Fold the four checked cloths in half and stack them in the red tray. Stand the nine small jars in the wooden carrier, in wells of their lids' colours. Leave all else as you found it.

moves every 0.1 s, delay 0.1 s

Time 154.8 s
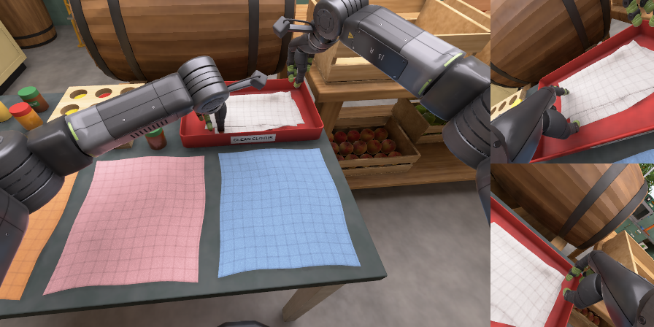C551 R534591396500600500481500598023t515528624i521556625m504577625r487566622l473568609e581552306 L484608367509600502525500403079t515463624i523380617m504358612r490463606l473417609e419569299 E497542

Lr500502496
Lr501501496
hold
Rt504502500i500505501
Rt528515497i502525503m500513503r500506501l499501500 Lr500500499
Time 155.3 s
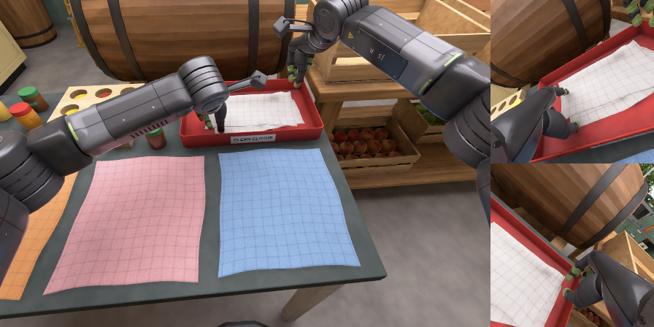C551 R534591396500600500481500598023t515528624i521556625m504577625r487566622l473568609e581552306 L484608367509600502525500403080t515463624i523380617m504357612r491465600l473417609e419569299 E497542

Rt547533485i504561493m500539501r499527502l496511500
Rt546550469i504571479m500560488r497556493l491530494
Rt520557458i503556473m500558476r496566478l489544484
Rt495546463m500536478r497545478l492536482
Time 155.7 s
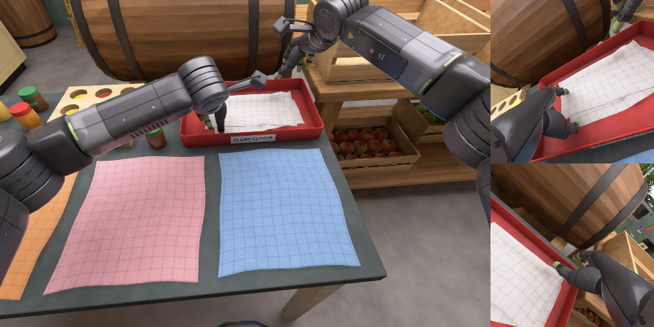C551 R534591396500600500481500598043t569567604i525623615m504627622r485608621l466589607e581552306 L484608367509600502525500403080t515463624i523380617m504357612r491465599l473417609e419569299 E497542

Rt486526480i501510491r499520485l497523483
Rt491508495i499499501m500503497
Rt497494505i494477517m500479515r500493506l500503497
Rt495479512i490445527m500431519r502453519l501484510
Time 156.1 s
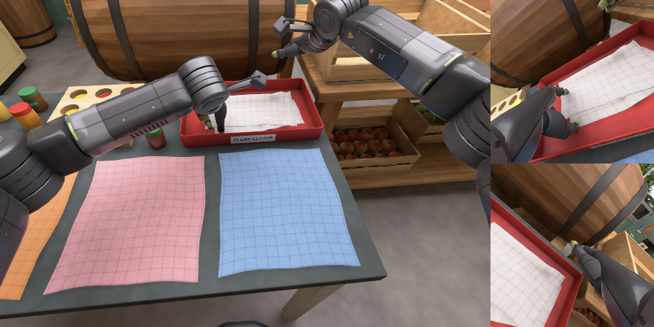C551 R534591396500600500481500598027t558602576i526638604m504650605r483640602l461620588e581552306 L484608367509600502525500403080t515463624i523380617m504357612r491465599l473417609e419569299 E497542

Rt485466511i493423520m501401487r505412499l509441513
Rt472457502i497433506m502420457r507414460l516422483
Rt471462494i500461497m502463456r505451446l513442462
Rl510478463
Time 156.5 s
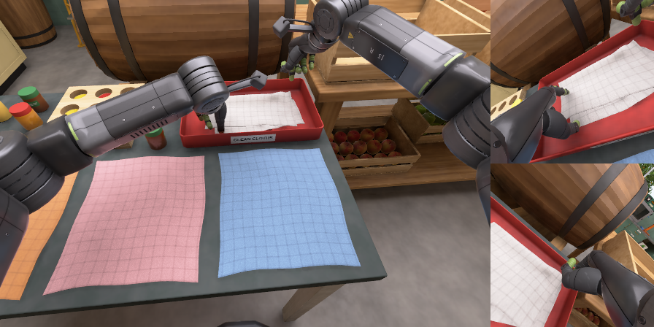C551 R534591396500600500481500598000t537563587i517557627m505546589r489544588l471547589e581552306 L484608367509600502525500403080t515463624i523380617m504357612r491465599l473417609e419569299 E497542

Rt490491496i500495499m501498493l503497485
Rt497498498i500497499m500500495l501500494
R500500495500499500500t498498499i500498499l500500496
R500503488499497501500t498498499i500498500
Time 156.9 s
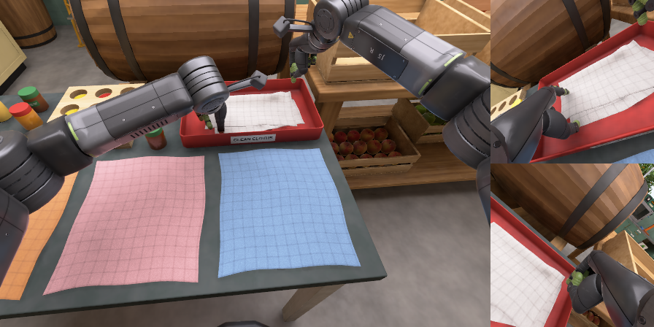C551 R534591396500600500480500598000t523546582i517549625m506543575r490540566l477539561e581552306 L484608367509600502525500403080t515463624i523380617m504357612r491465599l473417609e419569299 E497542

R500507479499494502500i500499500
R501510471499491503500 L500501499
R501514465499488503500t500500499
R502517463499487504500
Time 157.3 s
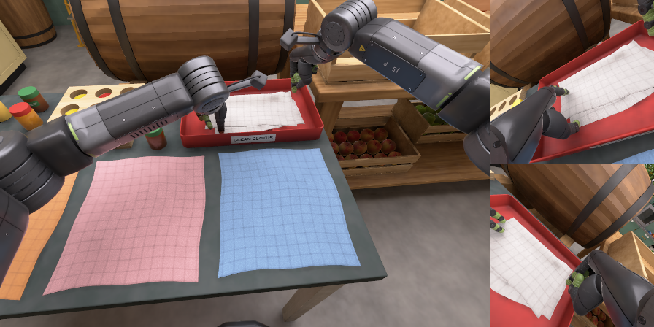C551 R534595387497600499471500596000t521544581i517548624m506544574r490540566l477539560e589555303 L484608367509600502525500403080t515463624i523380617m504357612r491465599l473417609e419569299 E497542

R501519465498489504500
R502520472498491503500
R501518481499493502500
R501515488499495501500
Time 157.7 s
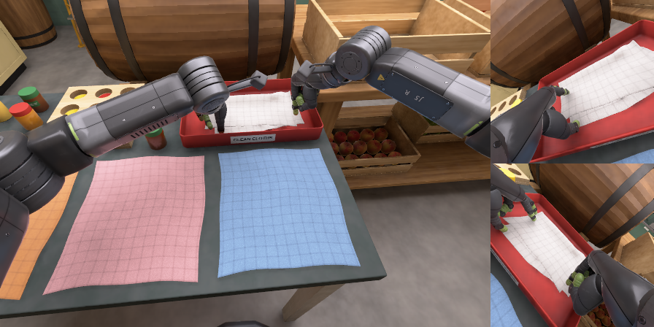C551 R534603374493600497458500591000t521544580i517548624m506544574r490540566l477539560e600560296 L484608367509600502525500403080t515463624i523380617m504357612r491465599l473417609e419569299 E497542

R500509492499497501500
R500504496
hold
hold
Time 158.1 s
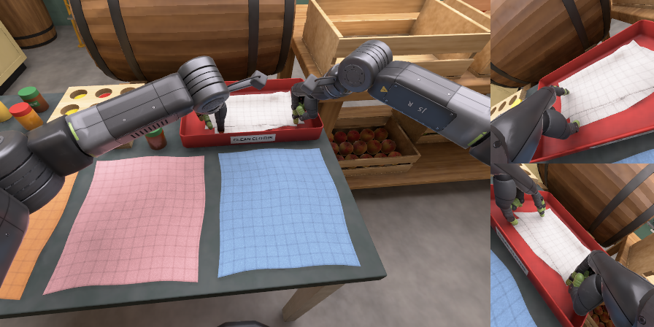C551 R535606372492600496454500589000t521544580i517548624m506544574r490540566l477539560e603563294 L484608367509600502525500403080t515463624i523380617m504357612r491465599l473417609e419569299 E497542

hold
R499500499
R499502499
R499504499
R499504500
R499503500
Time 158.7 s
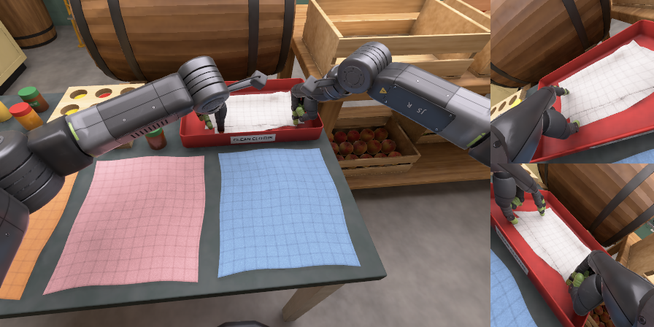C551 R535608372492600496454500589000t521544580i517548624m506544574r490540566l477539560e602564294 L484608367509600502525500403080t515463624i523380617m504357612r491465599l473417609e419569299 E497542

R499502499
R500501499
R501500499i500501500
R502500499
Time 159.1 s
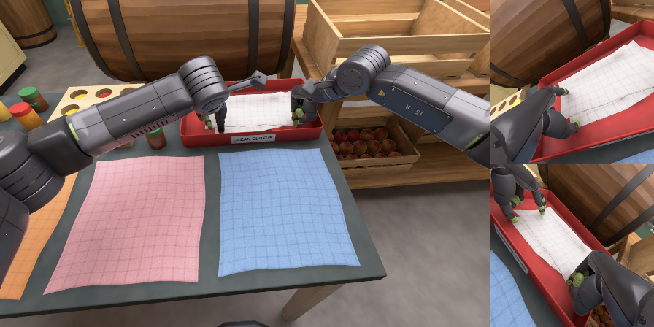C551 R535608372492600496454500589000t521544580i517547624m506544574r490540566l477539560e602564294 L484608367509600502525500403080t515463624i523380617m504357612r491465599l473417609e419569299 E497542

R503501499
R503501499i500501500
R504500500i500499500
R505500500
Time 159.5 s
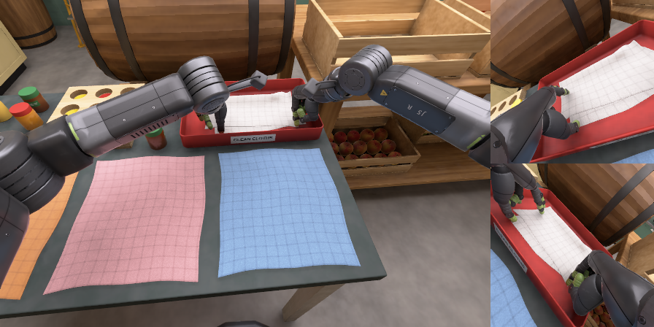C551 R536608372492600496454500589000t521544580i518547624m506544574r490540566l477539560e603564294 L484608367509600502525500403080t515463624i523380617m504357612r491465599l473417609e419569299 E497542

R505500500
R505500500i499503501
R504500500
R504500499i499504501
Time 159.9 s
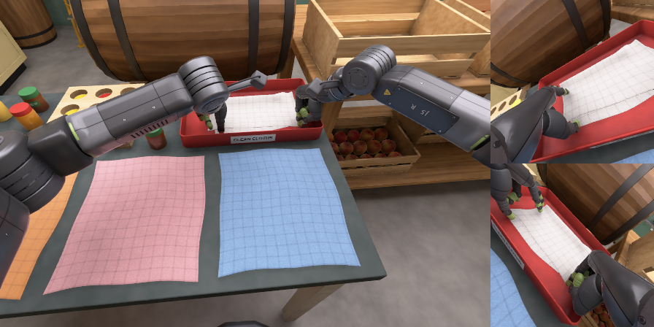C551 R538608373492600496454500589000t521544580i517547624m506544574r490540566l477539560e604564293 L484608367509600502525500403079t515463624i523380617m504357612r491465599l473417609e419569299 E497542

R503500499
R502500499i499503501
R501500500i499504501
hold
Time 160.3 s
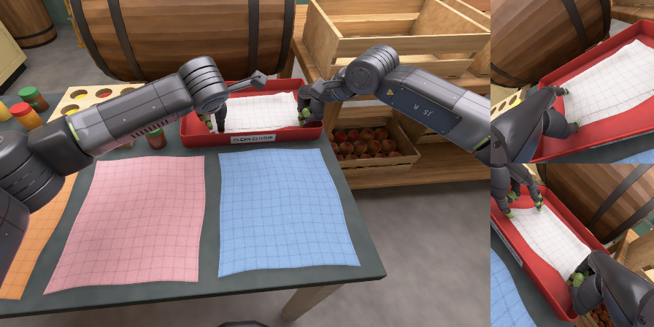C551 R539608373492600496454500589000t521544580i517547624m506544574r490540566l477539560e604564293 L484608367509600502525500403079t515463624i523380617m504357612r491465599l473417609e419569299 E497542

hold
R500500499i499505501
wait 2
R500497499i499506502 L499498499
R500493499 L499495499
R500488499500501500500 L499490499
R499484497501502500500i500499500 L500485498500501500500
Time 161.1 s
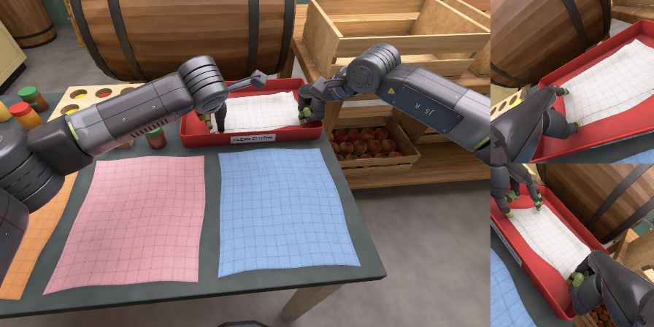C551 R539607372492600496454500589000t521544580i516552626m506544574r490540566l477539560e605563293 L484607367509600502525500403080t515463624i523380617m504357612r491465599l473417609e419569299 E497542

R500480496501504499500i501496499 L501481496500502500500
R500477495501506499500i501496499 L501479495500504501500
R501477494500507498500 L501479495500505502500
R501479493500507498500 L501479494500505502500
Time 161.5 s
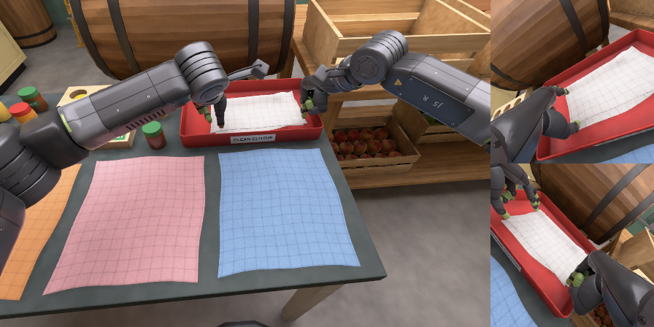C551 R540600371493600497460500592000t521544580i517549625m506544574r490540566l477539560e606559292 L485600366508600502521500402080t515463624i523380617m504357612r491465599l473417609e418565300 E497542

R501483494501507499500i500499500 L502482494499505502500
R501487495501506499500 L501484495499505502500
R500490496500504499500 L501489496500504501500
R499493496500503499500 L500491496
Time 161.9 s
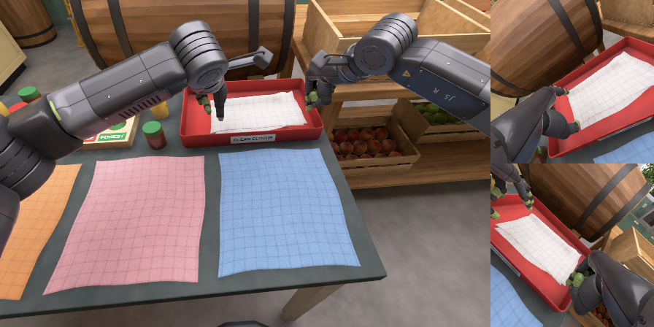C551 R540594370494600499468499595000t521544580i517548624m506544574r490540566l477539560e607557292 L485594364506600501515500401080t515463624i523380617m504357612r491465599l473417609e418562300 E497542

L499495498500501500500
L499497499
R500498499 L500499499
hold
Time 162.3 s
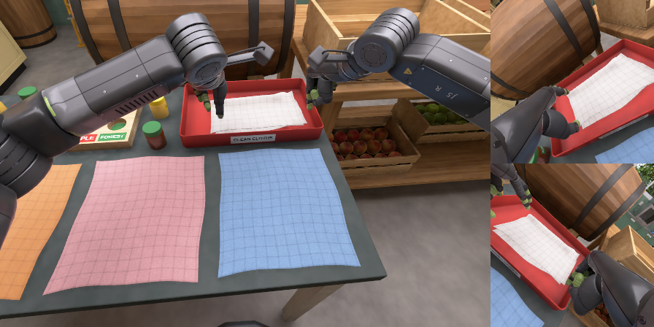C551 R540592369495600499471500596000t521544580i517548624m506544574r490540566l477539560e607556292 L485592363505600501513500401080t515463624i523380617m504357612r491465599l473417609e418561300 E497542

hold
hold
Le499497500
L498499499
L498499499
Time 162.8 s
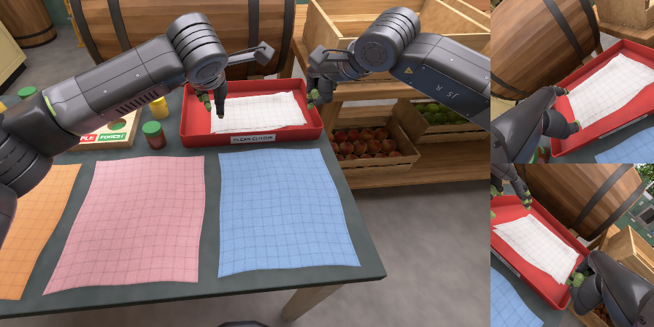C551 R540592369495600499470500596000t521544580i517548624m506544574r490540566l477539560e607556292 L486592363505600501513500401080t515463624i523380617m504357612r491465599l473417609e418560300 E497542

hold
hold
Rt500500502i499503501m500500501
Rt500499515i499517504m499501511r500499505l501500501
R499499499t497483537i500538504m498511532r499500524l501497514
